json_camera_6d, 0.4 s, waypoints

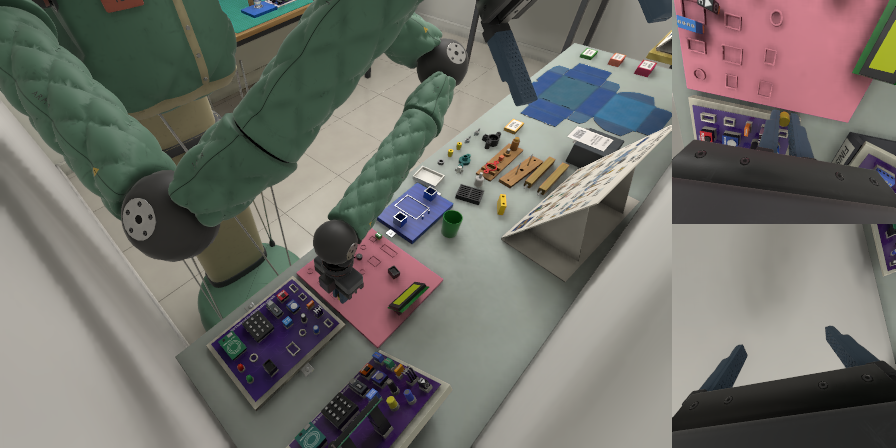R 200 -140 309, 31 95 -8, -28 17 94, 110. L 11 171 897, 6 65 76, 69 52 -50, 13. Camera 1649, -6 -65 -76
{"right": {"position": [0.200, -0.140, 0.309], "rotation": [-0.909, 0.270, -0.319, -0.280, 0.171, 0.944], "gripper": 0.110}, "left": {"position": [0.011, 0.171, 0.897], "rotation": [0.717, -0.556, 0.420, 0.694, 0.520, -0.497], "gripper": 0.013}}

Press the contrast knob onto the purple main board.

{"right": {"position": [0.199, -0.138, 0.308], "rotation": [-0.908, 0.271, -0.319, -0.280, 0.171, 0.945], "gripper": 0.110}, "left": {"position": [-0.066, 0.216, 0.861], "rotation": [0.718, -0.557, 0.418, 0.694, 0.521, -0.496], "gripper": 0.000}}
